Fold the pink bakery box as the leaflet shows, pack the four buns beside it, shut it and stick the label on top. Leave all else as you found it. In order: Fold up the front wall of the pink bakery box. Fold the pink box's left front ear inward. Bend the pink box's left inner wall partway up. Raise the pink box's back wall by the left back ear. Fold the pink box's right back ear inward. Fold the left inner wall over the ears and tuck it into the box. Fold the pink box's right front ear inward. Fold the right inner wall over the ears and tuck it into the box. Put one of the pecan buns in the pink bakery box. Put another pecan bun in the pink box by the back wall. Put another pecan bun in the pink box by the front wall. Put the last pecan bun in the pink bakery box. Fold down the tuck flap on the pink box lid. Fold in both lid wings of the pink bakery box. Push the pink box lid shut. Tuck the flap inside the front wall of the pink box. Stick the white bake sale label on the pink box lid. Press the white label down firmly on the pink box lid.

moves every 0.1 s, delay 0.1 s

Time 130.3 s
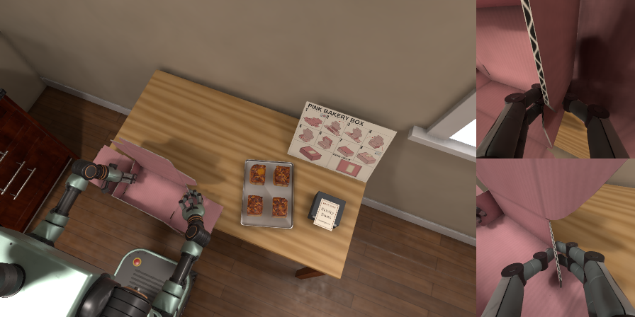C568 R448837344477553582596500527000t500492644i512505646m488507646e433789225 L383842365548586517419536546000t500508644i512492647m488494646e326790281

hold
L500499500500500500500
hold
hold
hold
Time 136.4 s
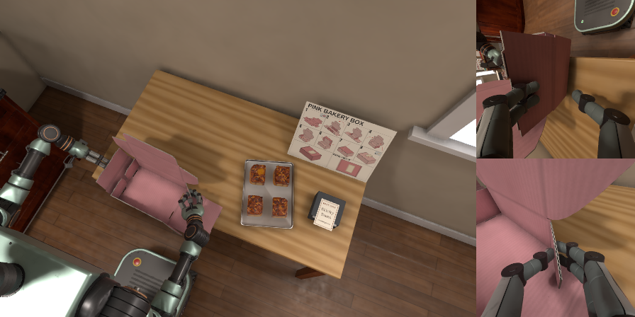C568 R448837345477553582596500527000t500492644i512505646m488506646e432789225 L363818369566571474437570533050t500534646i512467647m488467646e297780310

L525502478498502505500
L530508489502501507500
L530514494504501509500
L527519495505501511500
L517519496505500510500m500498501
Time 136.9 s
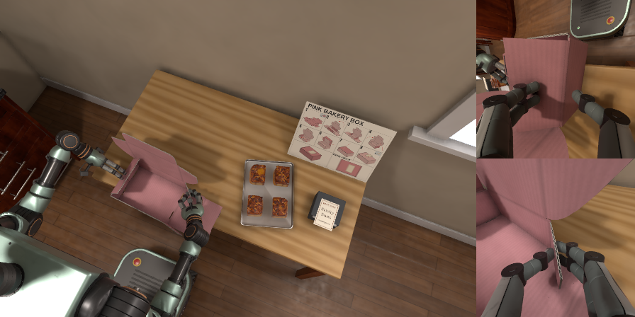C568 R448837345477553582596500527000t500492644i512505646m488506646e432789225 L377822361555579473429561535049t500534646i512468646m488468646e313786304

L507516498504500509500
L499514500502500508500i500498501m500498501
L496512501500500508500
L496508501499500506500
Li500501500m500503500
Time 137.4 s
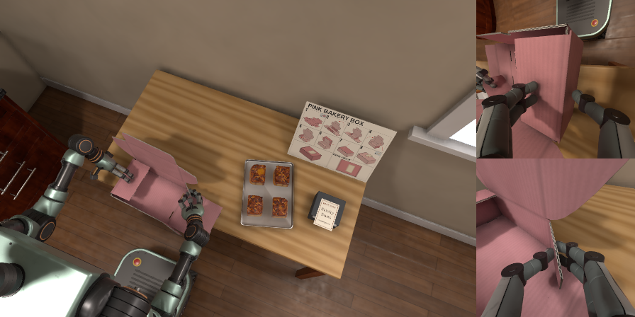C568 R448837345477553582596500527000t500492644i512505646m488506646e432789225 L379830361542587476421548537053t500534646i512465647m488464647e324787301

L500500499m500504499
Li500502499
L500501499501500501500m500505499
L503507498501500505500
L506513496500500509500
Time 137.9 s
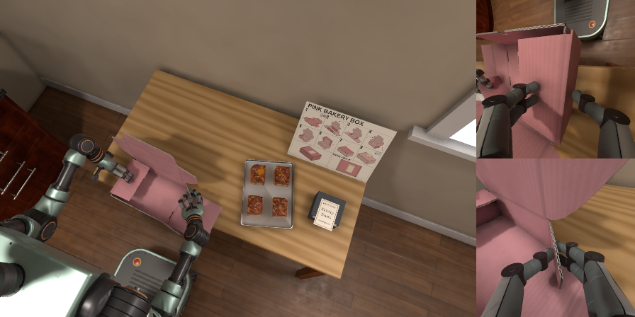C568 R448837345477553582596500527000t500492644i512505646m488506646e432789225 L379831361540588477420546537051t500534646i512467646m488466647e325787301

L507517496500501510500m500504500
L506519497500501508500
L503520498500501506500
L501520498501500505500
L500513499
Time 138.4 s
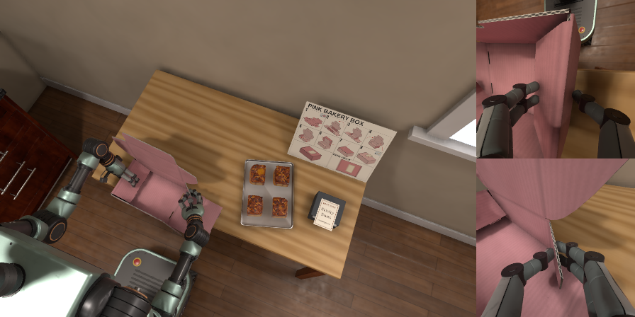C568 R448837345477553582596500527000t500492644i512505646m488506646e432789225 L381841360527593476414535538050t500534646i512467646m488467646e334786301

L500505499
hold
hold
L499501501501500501500i500504500m500501500
L498501501m500500501
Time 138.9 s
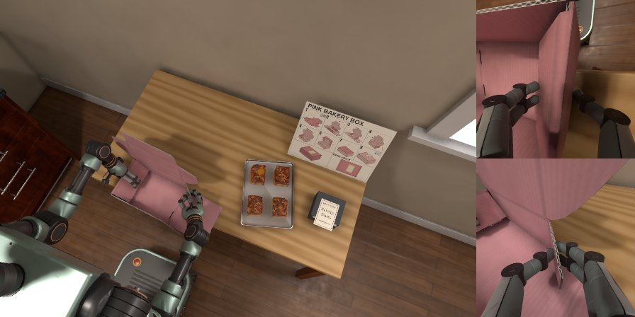C568 R448837345477553582596500527000t500492644i512505646m488506646e432789225 L381843360526594477414533538050t500534646i512467646m488467646e335786300

Rt500518490i500483491 L497501502i500504500
L496501502500501501500t500489498i500507499m500508499
L497500502t500477494i500516497m500518496
L497500501501500501500t500470489i500523493m500524493
L498500501501500501500t500476491
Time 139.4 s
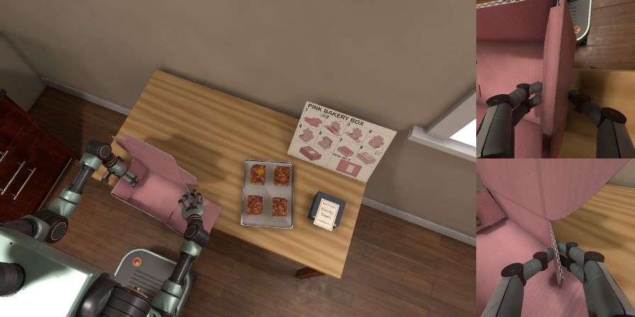C568 R448837345477553582596500527000t500492644i512505646m488506646e432789225 L380844361524594477413531539032t500524644i512476645m488475646e335786301

L500500500t500477491i500519494m500519494
L499500501
Lt500478491
L498500501499500498500t500477490i500519494m500519494
L497499500498500496500i500519493
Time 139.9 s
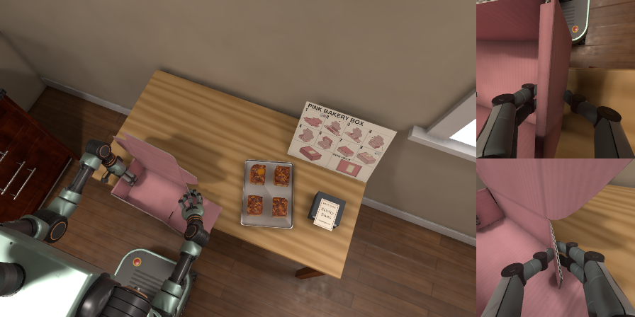C568 R448837345477553582596500527000t500492644i512505646m488506646e432789225 L379844361523595477413531539022t500519643i512481645m488480645e335786301

L497499501497500494500
L497499500497500493500
L497499500497500493500
L498499500497500493500
L498499501497500493500t500478490i500521492m500521492
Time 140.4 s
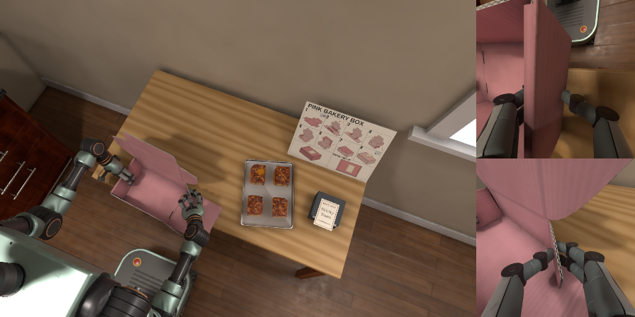C568 R448837345477553582596500527000t500492644i512505646m488506646e432789225 L378844362533590472417542537018t500516642i512481645m488481646e330786304

L498499501497500495500
L499499500500500500500i500521491
L500499500503501505500
L500499499504501508500
L499499499504500509500
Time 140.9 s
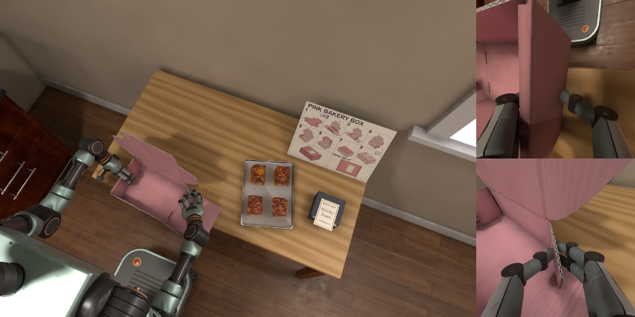C568 R448837345477553582596500527000t500492644i512505646m488506646e432789225 L378844362533590472417542538014t500515643i512484645m488484645e329786305

L499500499505500509500t500478490m500518493
L499500499505500509500
hold
Lt500477488i500518493
hold
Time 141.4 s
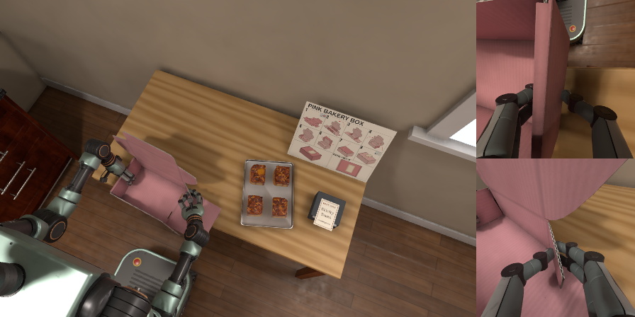C568 R448837345477553582596500527000t500491644i512505646m488506646e432789225 L377845362521595479413529540013t500515644i512486644m488485645e334786301

hold
L498500500499500498500
L498500500497500495500
L498500500496500493500
L498499500497500493500
L498499500497500493500
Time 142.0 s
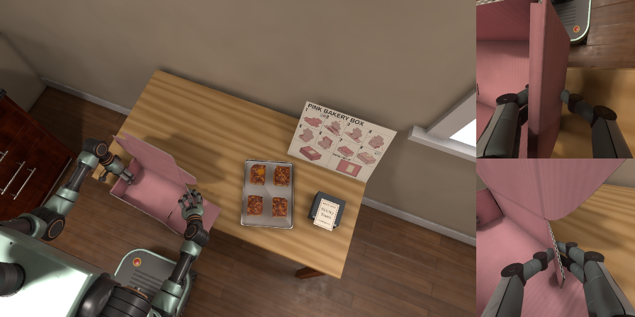C568 R448837345477553582596500527000t500491644i512505646m488506646e432789225 L377845362527593475415535539013t500515644i512486644m488485645e332786303

L499499499496500493500
L499499500496500493500
L500499500497500494500
L500498499500500499500
L501498499503500505500
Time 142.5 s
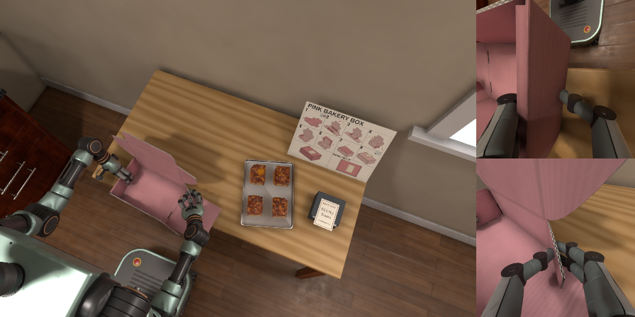C568 R448837345477553582596500527000t500491644i512505646m488506646e432789225 L377845363537588470419547537011t500514643i512486644m488486645e327786306

L501498498504500507500
L501499498504500508500t500477488i500518493m500516494
L501500499504500509500
L501500499504500508500
L501499499503500505500
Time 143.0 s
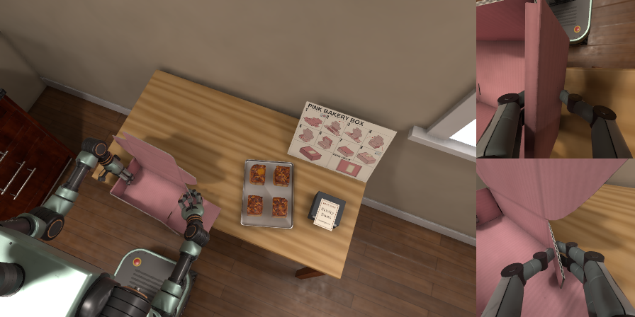C568 R448837345477553582596500527000t500491644i512505646m488506646e432789225 L377845362525594476414533539009t500514643i512488644m488487644e332786303

L500499499
Lt500475487
hold
hold
hold
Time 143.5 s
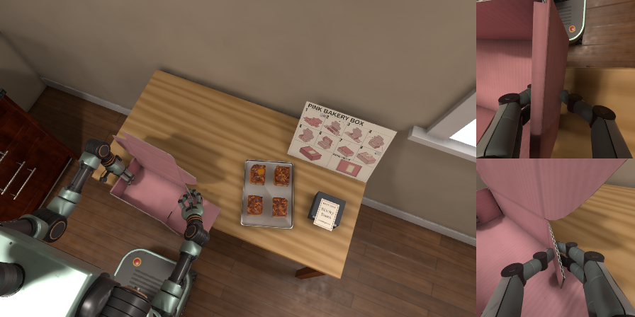C568 R448837345477553582596500527000t500491644i512505646m488506646e432789225 L377845362521595478413528540009t500514644i512489644m488488644e334786302

L500500499499500497500
L499500499497500495500
L499500499496500493500
L500499500497500493500
L500499500497500493500t500475486i500516494m500514495
